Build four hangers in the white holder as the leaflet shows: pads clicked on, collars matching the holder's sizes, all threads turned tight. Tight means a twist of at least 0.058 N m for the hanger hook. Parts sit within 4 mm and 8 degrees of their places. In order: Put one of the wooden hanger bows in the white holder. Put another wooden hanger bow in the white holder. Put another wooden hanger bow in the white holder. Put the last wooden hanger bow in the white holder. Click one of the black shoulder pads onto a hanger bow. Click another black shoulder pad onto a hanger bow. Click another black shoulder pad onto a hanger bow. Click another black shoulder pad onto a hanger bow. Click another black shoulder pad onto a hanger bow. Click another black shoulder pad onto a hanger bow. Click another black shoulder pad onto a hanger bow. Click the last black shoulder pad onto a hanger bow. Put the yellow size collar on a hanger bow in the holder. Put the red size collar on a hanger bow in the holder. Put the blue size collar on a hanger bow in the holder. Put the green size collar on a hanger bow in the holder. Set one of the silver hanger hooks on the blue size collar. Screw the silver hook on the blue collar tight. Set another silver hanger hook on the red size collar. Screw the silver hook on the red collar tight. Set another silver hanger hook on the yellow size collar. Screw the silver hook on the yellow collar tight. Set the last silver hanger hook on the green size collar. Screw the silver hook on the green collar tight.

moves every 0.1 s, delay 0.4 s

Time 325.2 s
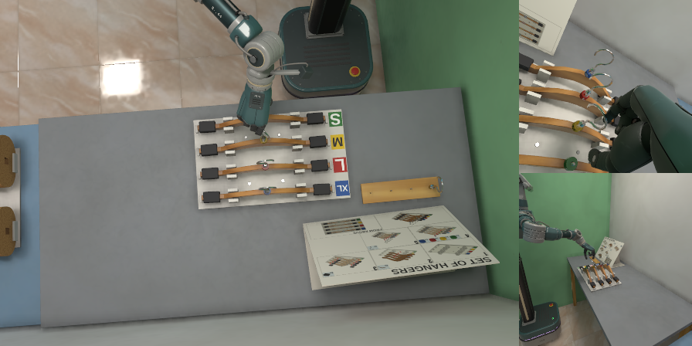C582 R498788326500600500485500401025t515520625i514576626m506543574r490540566l479539559e446724410

R507503485501479500500
R497500482500481500500i501500500
R489499484500481500500i500502500
R485498488500480500500
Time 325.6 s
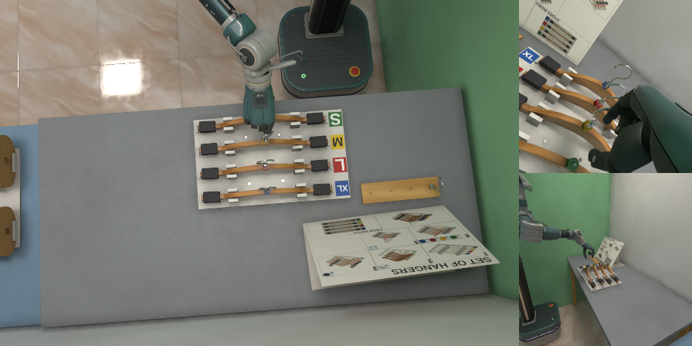C582 R502788325501600500513500401024t515520625i514574626m506543574r490540566l479539559e445723412

R491498494499480500500i499502500
R499499499499482500500
R503499501500488500500e501498496
hold
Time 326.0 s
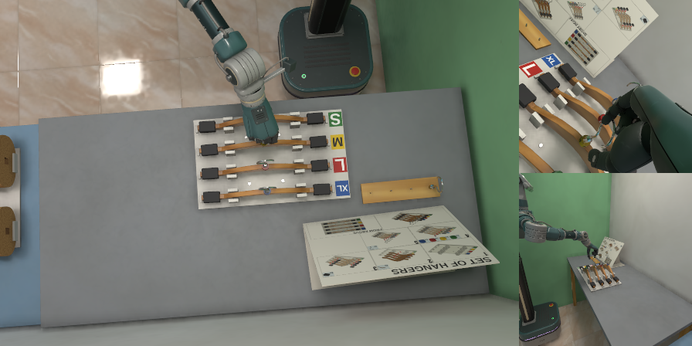C582 R500789318500600501540501408024t515520625i516573625m506543574r490540566l479539559e447724409

hold
hold
hold
hold
